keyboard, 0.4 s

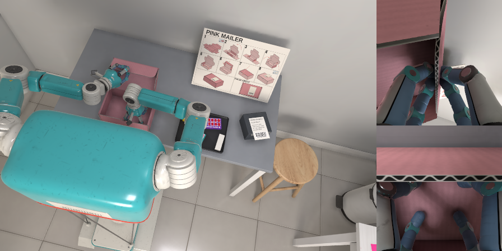R -127 1241 611, 0 100 0, -55 0 84, 60, tips 0 -37 123, 37 0 123, 0 37 123, -37 0 123. L -171 1050 751, 53 27 80, -57 -59 57, 1, tips 0 7 122, 8 0 122, 0 -8 123, -7 0 122. Base. Camera 1256, 9 90 42, 99 -10 0

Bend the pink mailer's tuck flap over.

R> z2 thumb 0 -1 0 L> a7 r32 s35 k13 j3 x1 thumb 0 17 12 index 24 0 19 middle 0 -24 21 ring -24 0 21
